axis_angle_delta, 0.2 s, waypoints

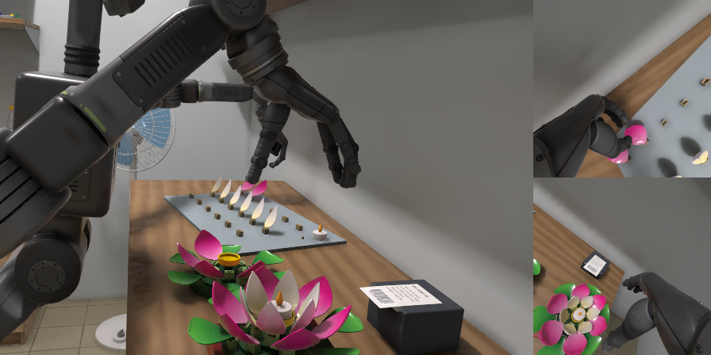R 329 -461 303, 0 0 -100, 100 0 0, 96, tips 15 -12 123, 21 106 124, 4 106 125, -13 107 122, -28 104 102. L 546 489 146, -34 -1 -94, -94 -1 34, 22, tips 15 -28 124, 24 -65 125, 7 -65 125, -10 -40 66, -21 -39 59. Base. Camera 129 -1041 425, 26 94 -21, 97 -25 6

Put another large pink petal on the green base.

right position: 0.0 0.0 0.0; rotation: 0.17 0.92 0.36 0.1; thumb: 0.0 0.0 0.0
left position: 0.9 2.6 -3.1; rotation: 0.05 0.00 1.00 11.0; gripper: 2.2; index: 0.0 0.0 0.0; middle: 0.0 0.0 0.0; ring: 0.0 0.0 0.0; little: 0.0 0.0 -0.1
base: -0.1 0.0 0.0
